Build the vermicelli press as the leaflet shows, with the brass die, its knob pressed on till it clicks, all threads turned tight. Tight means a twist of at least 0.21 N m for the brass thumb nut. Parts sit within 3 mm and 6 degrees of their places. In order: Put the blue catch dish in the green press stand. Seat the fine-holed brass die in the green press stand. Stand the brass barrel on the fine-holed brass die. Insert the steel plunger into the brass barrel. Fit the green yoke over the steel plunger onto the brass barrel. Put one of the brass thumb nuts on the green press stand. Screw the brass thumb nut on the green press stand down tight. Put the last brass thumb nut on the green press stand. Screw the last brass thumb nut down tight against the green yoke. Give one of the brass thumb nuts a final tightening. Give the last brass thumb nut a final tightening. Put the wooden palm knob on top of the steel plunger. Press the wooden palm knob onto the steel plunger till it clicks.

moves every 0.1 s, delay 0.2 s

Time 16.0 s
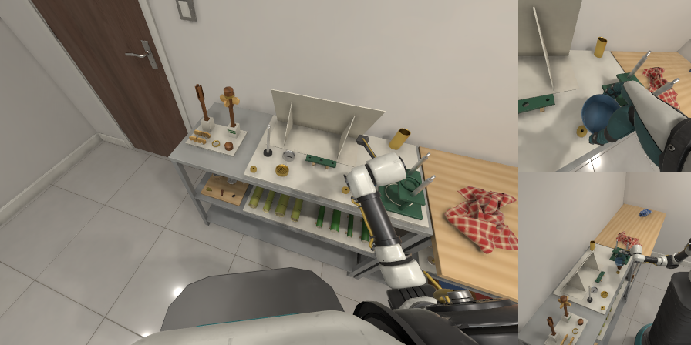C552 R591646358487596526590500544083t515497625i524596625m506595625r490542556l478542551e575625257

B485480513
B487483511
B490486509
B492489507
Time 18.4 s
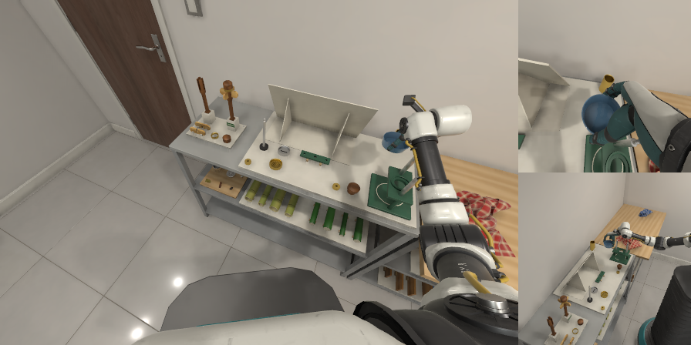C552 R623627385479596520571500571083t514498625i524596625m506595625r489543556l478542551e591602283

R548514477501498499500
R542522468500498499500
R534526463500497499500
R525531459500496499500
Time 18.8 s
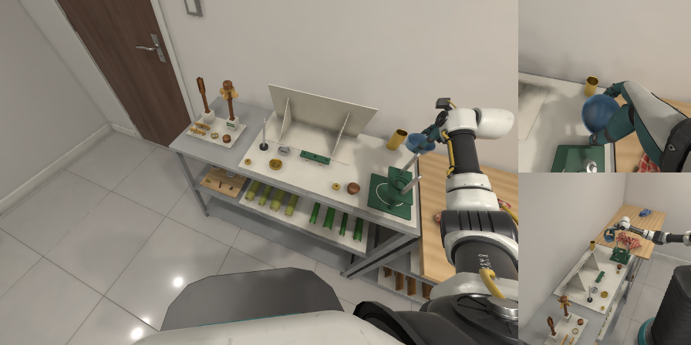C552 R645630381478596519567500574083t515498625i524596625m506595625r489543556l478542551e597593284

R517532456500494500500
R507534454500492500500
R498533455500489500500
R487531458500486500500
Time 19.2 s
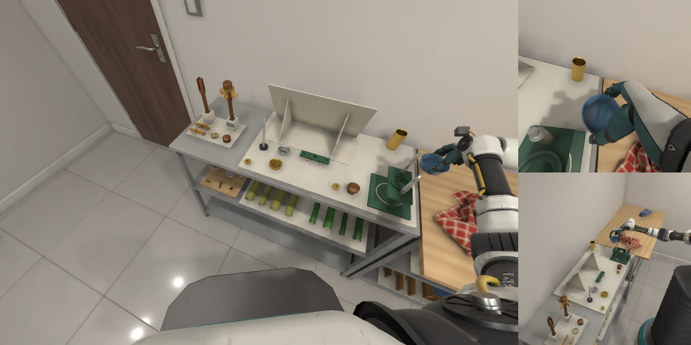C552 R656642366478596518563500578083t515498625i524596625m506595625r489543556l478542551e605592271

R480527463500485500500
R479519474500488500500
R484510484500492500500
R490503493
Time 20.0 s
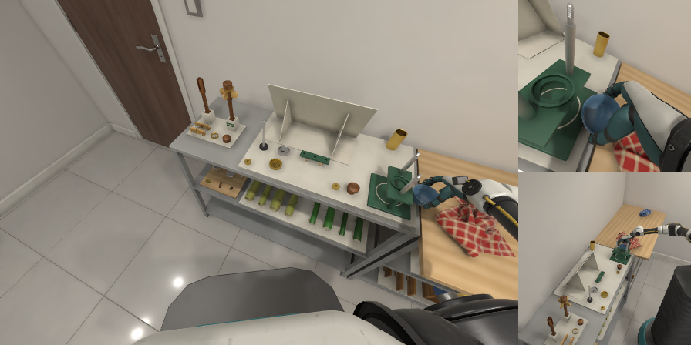C552 R648659346474596512542500591083t515498625i524596625m506595625r489543556l478542551e614585251

hold
hold
hold
hold
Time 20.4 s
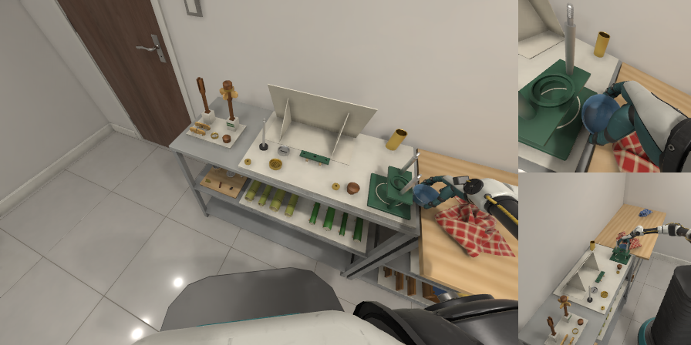C552 R648659346474596512541500591083t515498625i524596625m506595625r489543556l478542551e614585251

hold
R498497499
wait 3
R492499502
R486500505
R480502509
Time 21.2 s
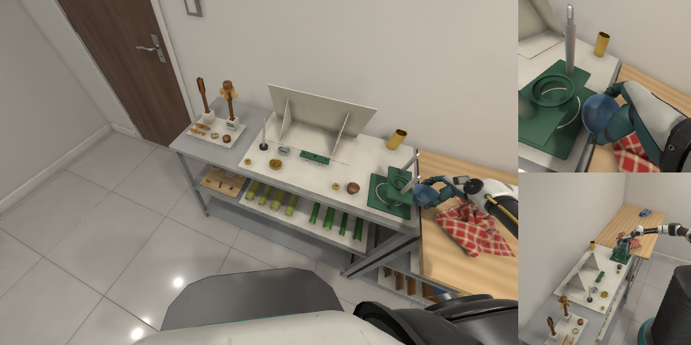C552 R648659346474596512541500591083t515498625i524596625m506595625r489543556l478542551e614585251

R477503510500501500500
R478505510
R484506507
R491506504
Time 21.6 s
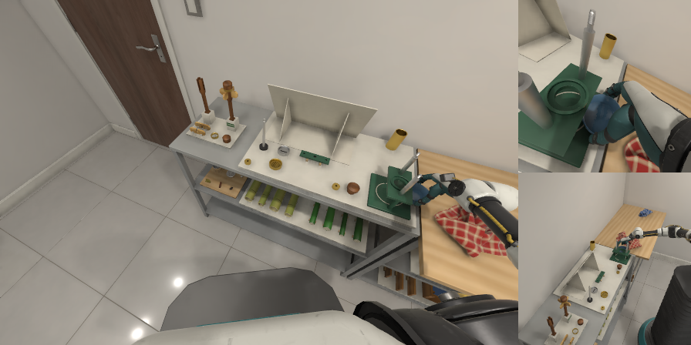C552 R641661349474596512541500591083t515498625i524596625m506595625r489543556l478542551e612589251

R496506501
R498504499
R499500499500500500500
hold
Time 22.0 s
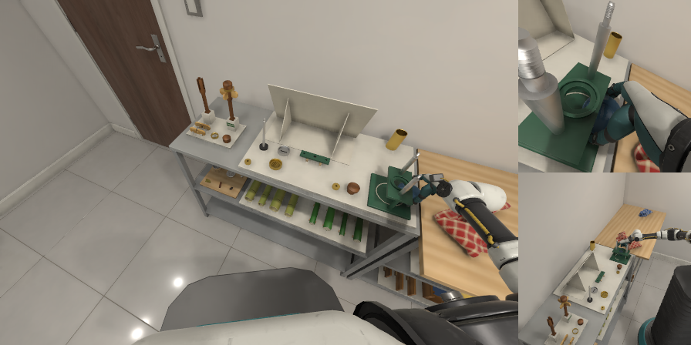C552 R638664351474596512541500591083t515498625i524596625m506595625r489543556l478542551e609594252

hold
Rt501515501i499489501m500494500
Rt500505501i500496501m500498500
Rt500499500i500501500m500501500
Rt500497500i500504500m500504500
Rt500496500i500504500m500505500
Rt500492499i499508499m500510500r500498503l500499504
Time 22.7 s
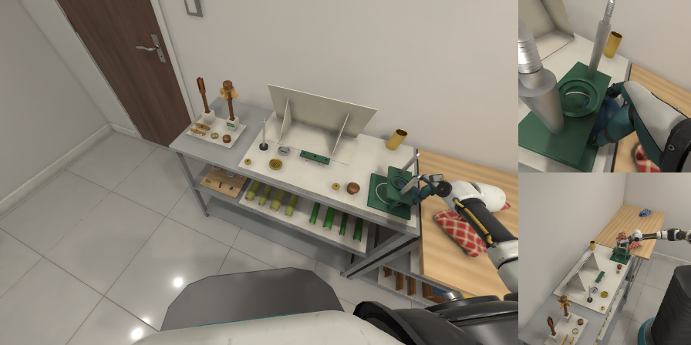C552 R638664351474596512541500591086t515496624i524597625m506596625r489543556l478542551e609594252

Ri500506499r501497504l500499503
Rt500496499r500498506l501498506
Rt500499500l501499502
Rr500500503l501498503
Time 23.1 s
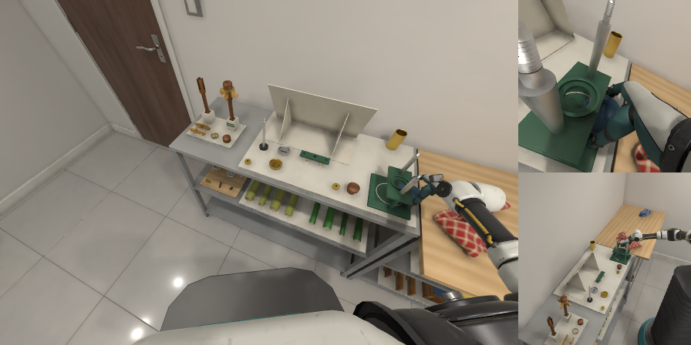C552 R638664351474596512541500591096t515489623i524605624m506605626r490541559l478541553e609594252

Rr500500502l501499503
Rr500500502
Rr500500502
R502498498r500500502l500500501
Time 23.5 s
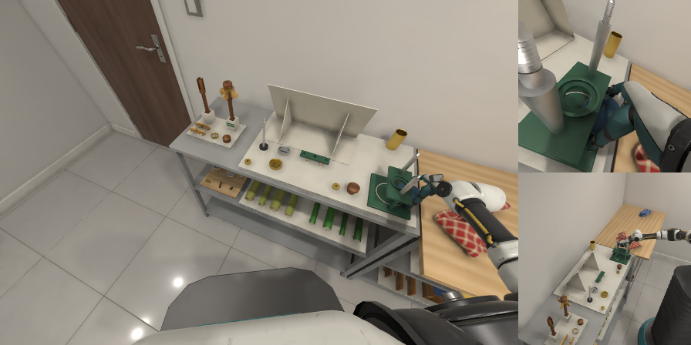C552 R638664351474596512541500591096t515488623i524606624m506606625r490540563l479539557e609594252

R507498496
R511497495499500499500
R512497495
R510497496
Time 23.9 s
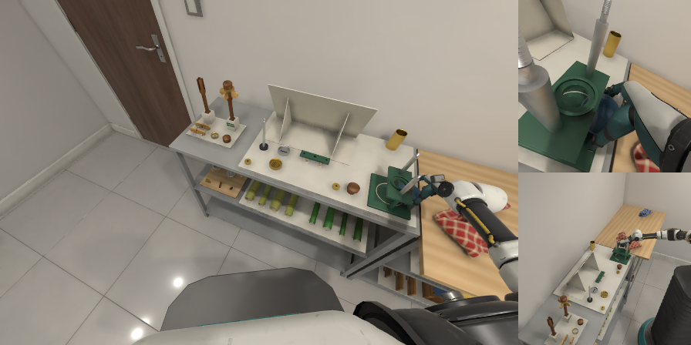C552 R640664350474596512541500591096t515488623i524606624m506606625r490540566l479539559e609594252

R508498496500500499500
hold
hold
hold
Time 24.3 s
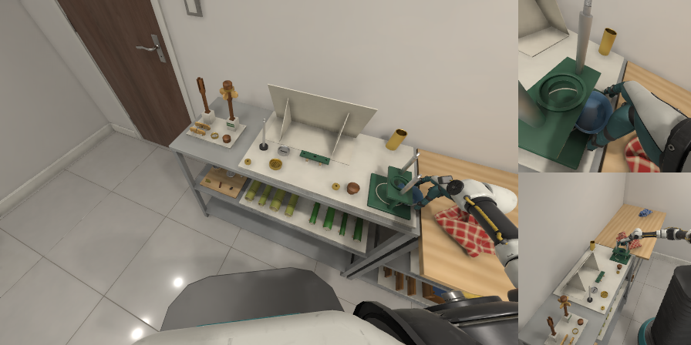C552 R644664349475596511541500591096t515488623i524606624m506606625r490540566l479539559e610593253

R501498499t500505501i500495501m500494500
R503498498t500512501i500488501m500488500
R505498498t500512501i500486501m500488500
R505498497499500499500t500513500i500488500m500488500
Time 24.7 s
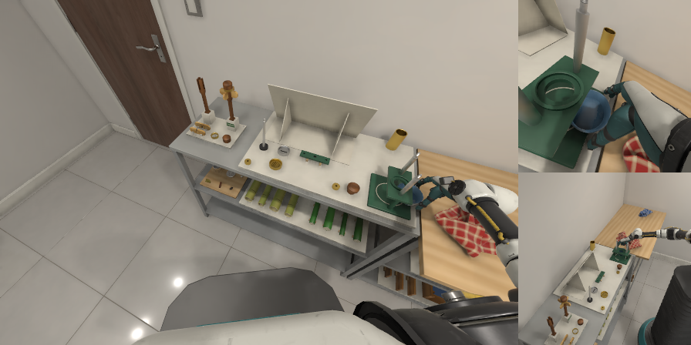C552 R645664348475596511541500591096t515491624i524603625m506603625r490540566l479539559e610593253

R505498497t500512500i500489500m500488500
R504498497t500513500i500489500m500488500
R504497498t500513500i500489500m500488500
R505497498500500499500t500504500i500499500m500498500
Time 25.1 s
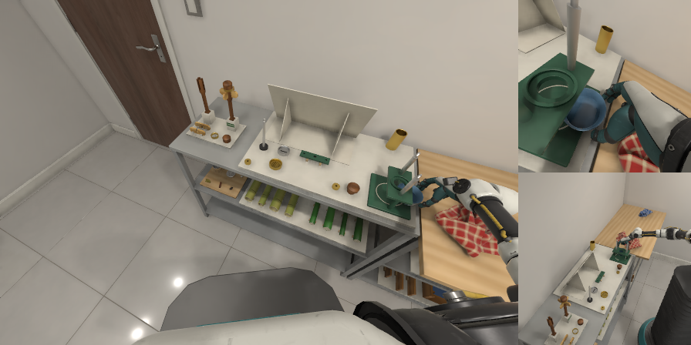C552 R648664347476596510541501591065t515507624i524586626m506587625r490540566l479539559e610592254

R505498498t501517498i499493499m500493498r500500498l500501499
R504498498t503531492i499485497m500485496r500500497l501500497
Rt500501500i500496500m500496500r500500501l500500501
Rt500503500i500495500m500496500r500500501l500500501
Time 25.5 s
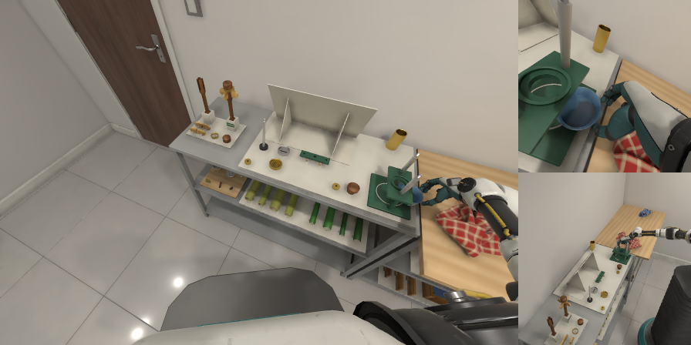C552 R651664347476597510541500591041t515522624i523578625m506578624r490540565l479539559e610592255

R498498499t498483503i501506501m500505502r500500502
R497498499t499491501l500500501
hold
hold
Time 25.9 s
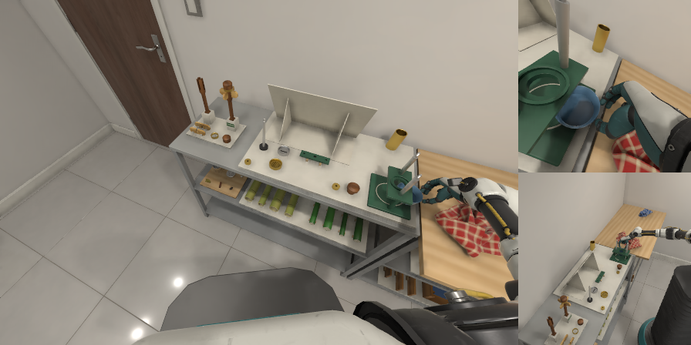C552 R651664347476597510541500591034t515524623i524573625m506573625r490540566l478539559e609592256

R497498500500500501500
hold
hold
R497498499501500500500
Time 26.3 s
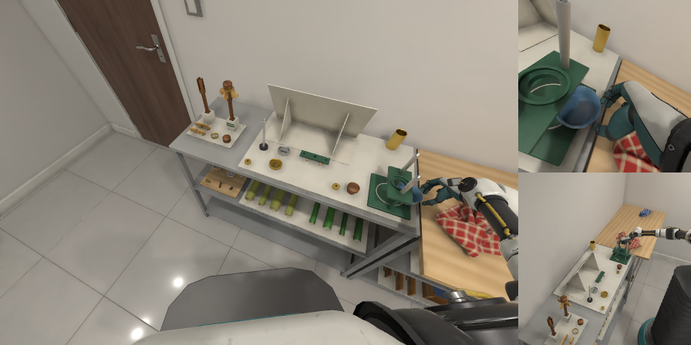C552 R650664347475596510541501591042t515519624i524576625m506575625r490540566l478539560e609592256

R494498500501500501500
R490498501501500503500
R487498502502500504500
R487499502502500505500
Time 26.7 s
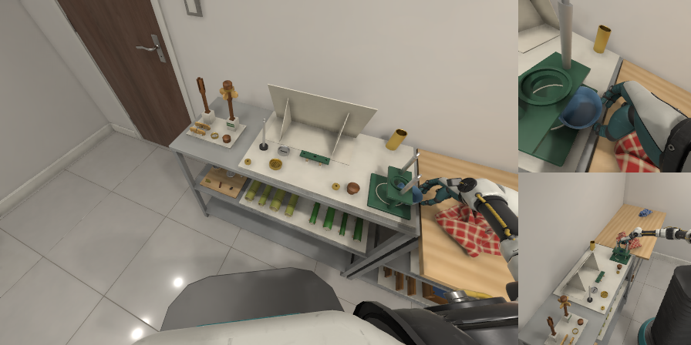C552 R649664347474596511541500591042t515519624i524576625m506575625r490540566l478539560e610592255

R487498502503500506500
R486498502503500506500
R486498501503500506500
R486498502503500506500
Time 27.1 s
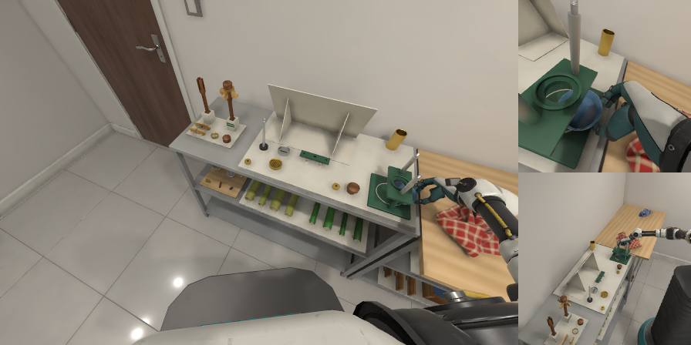C552 R644664349467593515541500591042t515519624i524576625m506575625r490540566l478539560e610592255

R487498502502500506500
R489498501502500505500
R493498500
hold
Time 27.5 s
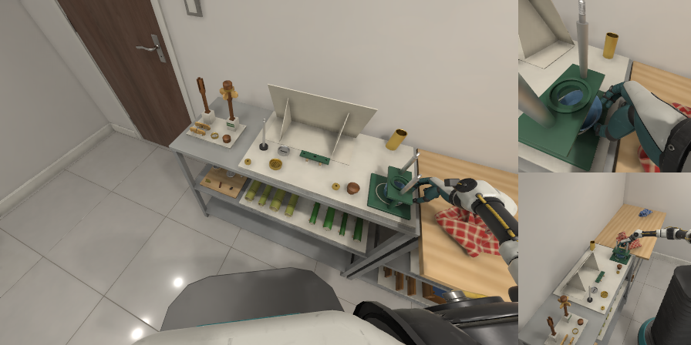C552 R639664350460590518541501591042t515519624i524576625m506575625r490540566l478539560e610592254

hold
hold
R496498500501501502500
R494498501501500503500
R493498501501500503500
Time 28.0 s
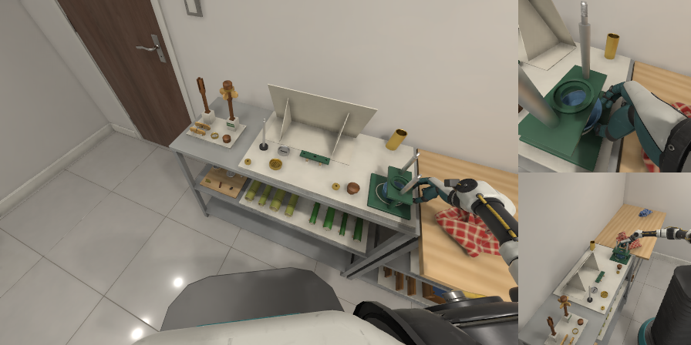C552 R638664350458589519541500591042t515519624i524576625m506575625r490540566l478539560e610592254

R494498501501500502500
R495498500501500502500
hold
hold
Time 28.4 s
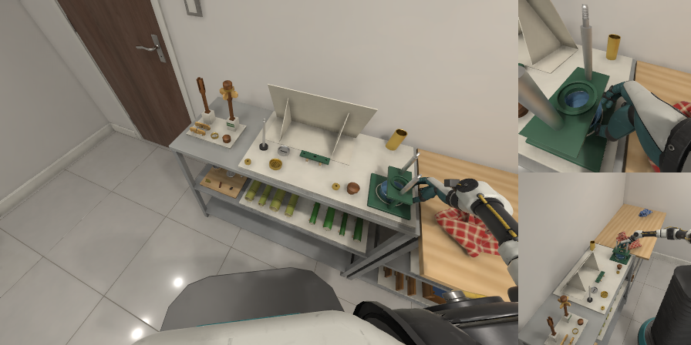C552 R636664350455587520541500591042t515519624i524576625m506575625r490540566l478539560e610592254

hold
R503494498499500497500t500488500i500512500m500513500
R508488498498501495500t500483500i500517500m500517500
R512472498497503493500
R513457499497505493500m500507500
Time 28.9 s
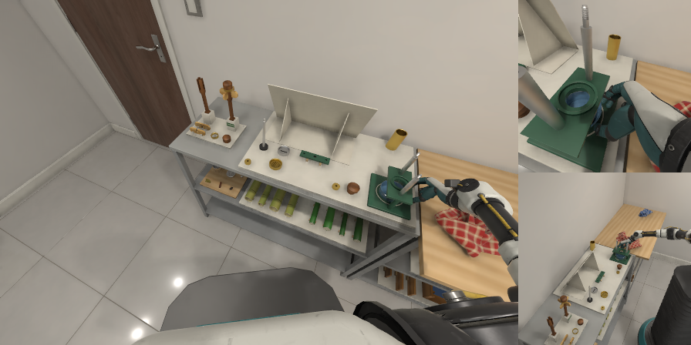C552 R636664350455587520541500591046t515517624i524578625m506577625r490540566l478539560e610592254

R509447505496505492500
R501445513496504493500
R491447522496500493500
R483451528496496493500
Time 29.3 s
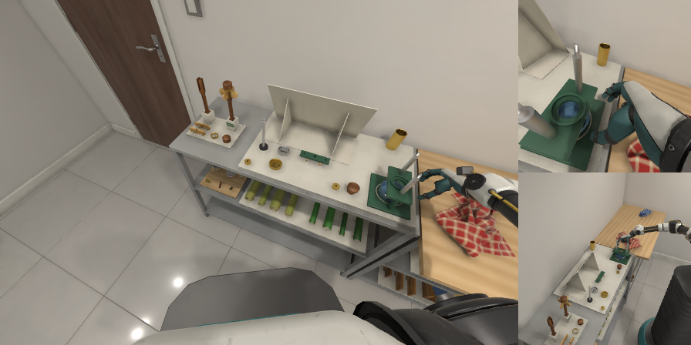C552 R642650351465592518546500589075t514502624i524592625m506592625r490540566l478539560e617577251

R475459529497492493500
R469466529497490493500
R462473527497487492500
R454477526497484492500
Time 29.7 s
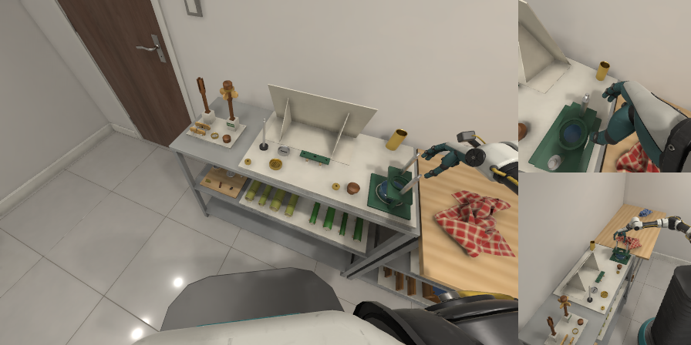C552 R638631361473596512542501591076t514502624i524593625m506592625r490540566l478539560e617574255

R448483522498482491500
R443488517499481492500
R442495511499482492500
R442500507499482493500
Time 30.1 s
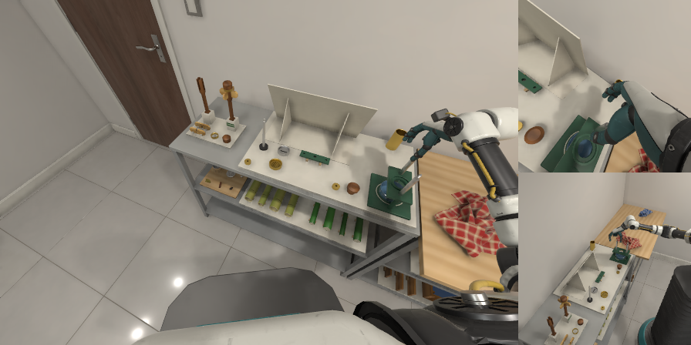C552 R621622371483598503523500597076t514502624i524593625m506592625r490540566l478539560e607590268

R441505503500482493500
R442508501501482493500
R441512499501483494500
R442513499501483495500
